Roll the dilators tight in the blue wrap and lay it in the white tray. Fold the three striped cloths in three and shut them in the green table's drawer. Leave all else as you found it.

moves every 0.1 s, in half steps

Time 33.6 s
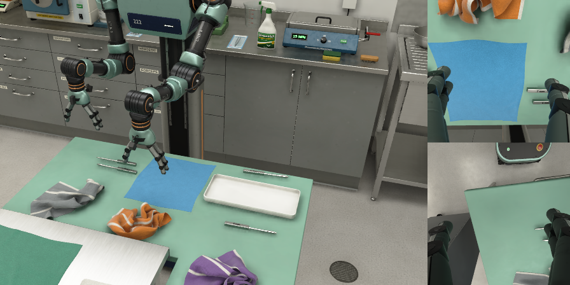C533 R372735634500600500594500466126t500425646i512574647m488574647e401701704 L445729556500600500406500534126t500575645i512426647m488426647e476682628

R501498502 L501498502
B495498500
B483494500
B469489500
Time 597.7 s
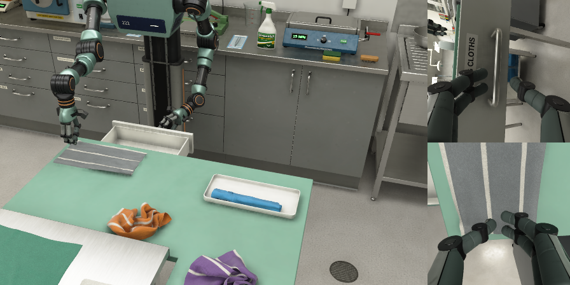C533 R365745617502600494475495403006t500488645i512511647m488511647e370688700 L443784696437531429509594533030t500524645i512477646m488477646e493703786

Rt500492500i500508500m500508500 L500494500502500499500t500509500i500491500m500491500
Rt500483500i500516500m500516500 L500490500506500498500t500513500i500487500m500487500
Rt500476500i500523500m500523500 L503480501510502499500
R499500503i500519500m500519500 L503472501514502498500m500493500
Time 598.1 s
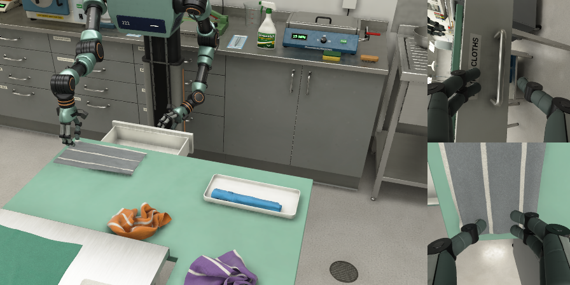C533 R365745617502600494475495403033t500474646i512524647m488524647e370688700 L443782696437535431510592537051t500535645i512467646m488467646e494702788

L503464497518502497500
R499500503 L502456493522502495500
R501500502 L503454491524502495500
R501502502 L503458491524502495500
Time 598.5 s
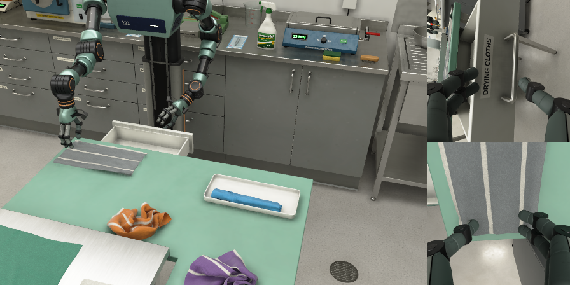C533 R365746618502600494475495403055t500463646i512536647m488536647e369688700 L444772694437548439514584552056t500537645i512464646m488465646e497697791

L503460491524502495500
R499500503 L502456487525502494500
R499500503 L500454481527502494500
R499502503 L497450470529500493500
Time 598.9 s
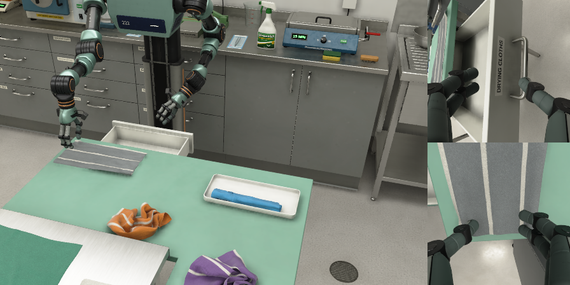C533 R365747618502600494475495403055t500463646i512536647m488536647e369688700 L444764691439561450519573566056t500537645i512464646m488465646e502697791

L493448456531498492500
R498502501 L488446441532498490500
L484450434531500491500
R498502501502502499500 L483456430531500492500
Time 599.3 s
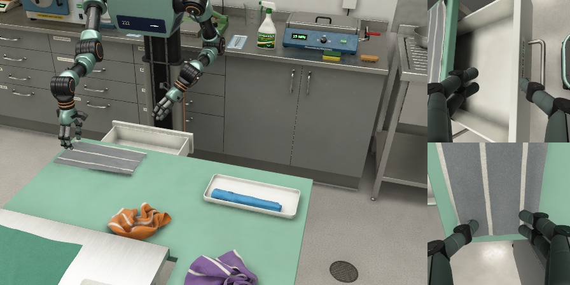C533 R365747617502600494475495403055t500463646i512536647m488536647e369688700 L442754680443573463522557579056t500537645i512464646m488464646e501708777

L483462430533500492500
R501500502500500500500 L484470429527498492500
R501500502 L482474428518498490500
R499500504 L482480428514500491500
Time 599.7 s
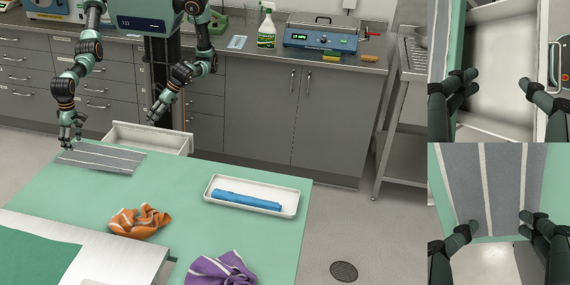C533 R365748617502600495474495404055t500463646i512536647m488536647e369687700 L438747662449583478524538589056t500537645i512464646m488464646e493720751

R499500504 L481482426512500492500
R499502503 L483482417512500492500
L480484416510498493500
R499500503 L480486414510498493500
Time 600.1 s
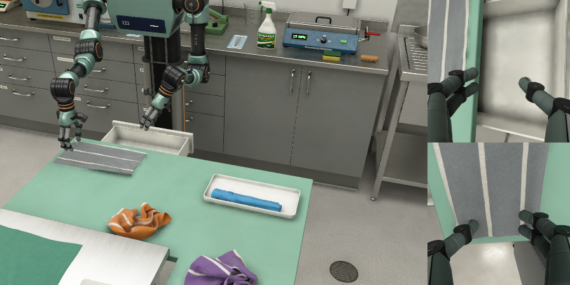C533 R365749617502600495474495404055t500463646i512536647m488536647e369687700 L434745645453587486525529592056t500537645i512464646m488464646e484722728

R499500503 L478488417510498493500
R499502504 L476488415510498493500
R499502503502500499500 L475492420510498493500
L471494421510498486500
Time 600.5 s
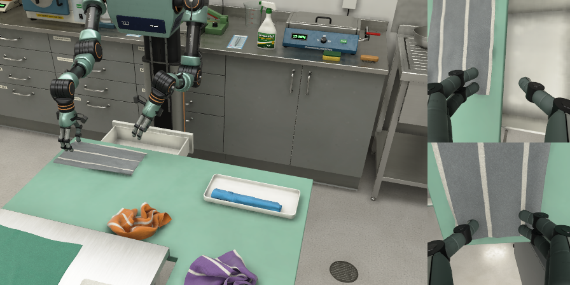C533 R364750617502600495474496403055t500463646i512536647m488536647e369687700 L430743629457590492526520594056t500537645i512464646m488464646e475717707

R499500503 L469498420509498481500
L466502425507498475500
R499500504 L466504425508496470500
R499500504 L468506430505496469500
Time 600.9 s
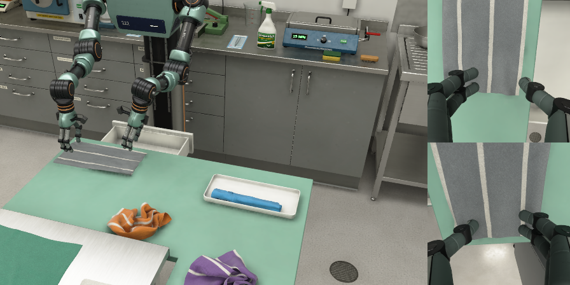C533 R364750617502600496474496403055t500463646i512536647m488536647e368686699 L423744610477597499527507596056t500537645i512464646m488464646e462704688

L473512441504498472500
R499500504500502500500 L481520458499498475500
L487526473496498480500
L493524485496500487500
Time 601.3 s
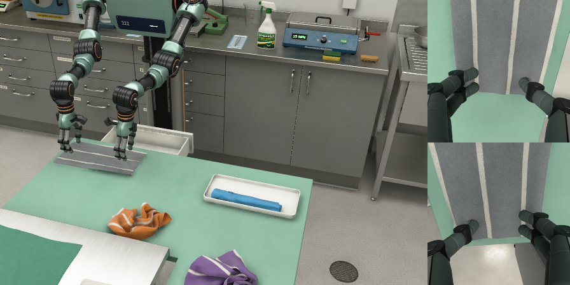C533 R364751617502600496473497404055t500463646i512536647m488536647e368686699 L419748602492600499526503596056t500537645i512464646m488464646e453690677

L497516490496500493500
R501498504 L499508498497500497500
hold
hold
